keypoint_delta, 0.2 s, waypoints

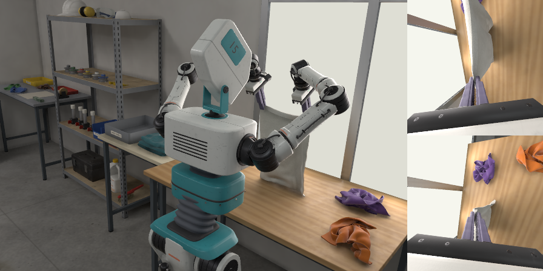R 490 434 1612, 33 88 34, -61 47 -64, 6. L 309 434 1786, 32 88 34, -61 47 -64, 6. Base. Camera 852, 1 32 95, 100 -3 0

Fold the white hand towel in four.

R471538469502498503496503497 L470539469498502497503498503 B500500500
